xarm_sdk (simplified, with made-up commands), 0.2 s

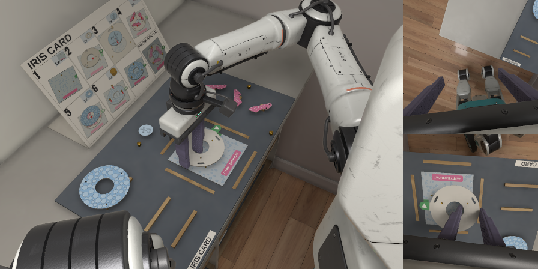R 335 -393 73, 1 1 -100, 57 82 2, 40. L 357 18 270, 0 0 -100, 0 -100 0, 128. Base. Camera 292 77 718, 2 -63 -77, -100 -1 -2
right.set_servo_cartesian([335.2, -392.7, 72.8, 179.1, 0.4, 145.1])
right.set_gripper_position(266)
left.set_servo_cartesian([357.2, 18.1, 270.3, 179.9, 0.0, 0.0])
left.set_gripper_position(850)
base.move(0.0, 0.0, 0.0)

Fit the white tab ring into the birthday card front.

right.set_servo_cartesian([322.9, -417.9, 50.6, 180.0, 0.1, 148.0])
right.set_gripper_position(255)
left.set_servo_cartesian([357.5, 18.3, 270.3, 180.0, 0.0, 0.0])
base.move(-0.2, 0.1, 0.0)
